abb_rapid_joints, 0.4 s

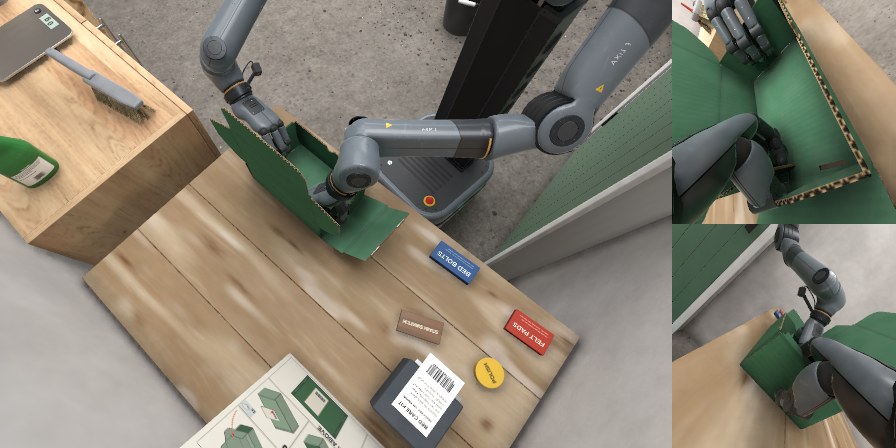R joints 50 39 -56 53 131 -63 -110, 615 -131 28, 20 38 -90, -18 92 35, 14, tips 17 39 121, 26 69 124, 6 70 124, -15 70 121. L joints 35 19 -43 75 29 -63 -23, 625 84 3, 14 37 -92, -49 83 27, 0, tips 13 -29 109, 24 -42 101, 6 -45 64, -14 -43 56. Torso joints 710. Base. Camera 782 319 754, -20 -27 -94, -76 64 -2
T_ROB_R: MoveAbsJ [49.8,39.0,-55.7,53.1,130.9,-62.6,-109.7], vmax, fine, tool0;
T_ROB_R: g_MoveTo 13.7;
T_ROB_R: Set_thumb [17.1,39.4,120.8];
T_ROB_R: Set_index [25.6,69.2,124.0];
T_ROB_R: Set_middle [5.6,70.1,124.0];
T_ROB_R: Set_ring [-14.6,69.7,120.7];
T_ROB_L: MoveAbsJ [34.7,18.7,-43.4,74.6,29.4,-62.7,-23.0], vmax, fine, tool0;
T_ROB_L: g_MoveTo 0.0;
T_ROB_L: Set_thumb [12.7,-28.7,109.3];
T_ROB_L: Set_index [23.7,-42.0,100.6];
T_ROB_L: Set_middle [5.6,-44.8,63.6];
T_ROB_L: Set_ring [-13.6,-43.1,56.0];
Set_torso [710.0];
Set_base [0.0,0.0,0.0];

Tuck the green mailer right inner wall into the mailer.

T_ROB_R: MoveAbsJ [50.5,34.1,-54.3,43.9,130.4,-65.9,-114.1], vmax, fine, tool0;
T_ROB_R: g_MoveTo 2.7;
T_ROB_R: Set_thumb [17.8,41.3,120.8];
T_ROB_R: Set_index [25.6,65.2,123.9];
T_ROB_R: Set_middle [5.6,71.0,123.6];
T_ROB_R: Set_ring [-14.6,68.7,120.5];
T_ROB_L: MoveAbsJ [35.0,17.7,-44.3,71.2,29.9,-61.0,-23.8], vmax, fine, tool0;
T_ROB_L: Set_thumb [19.1,-52.4,98.4];
T_ROB_L: Set_index [22.7,-36.2,100.1];
T_ROB_L: Set_middle [5.6,-44.3,64.0];
T_ROB_L: Set_ring [-13.5,-43.0,56.0];
Set_torso [708.3];
